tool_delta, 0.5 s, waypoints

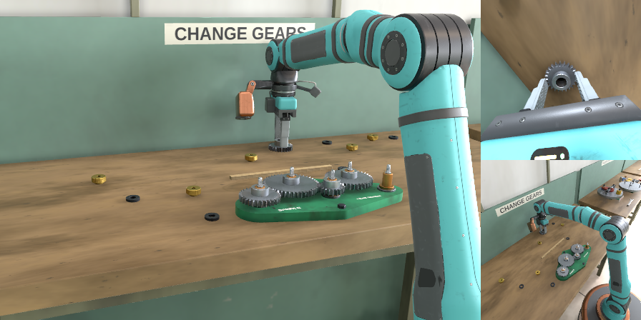R 118 381 1389, 0 100 0, 16 0 -99, 54. Base. Camera 408, 1 30 95, 100 -2 0

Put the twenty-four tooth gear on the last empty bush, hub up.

R500500502500500500447 B500500500
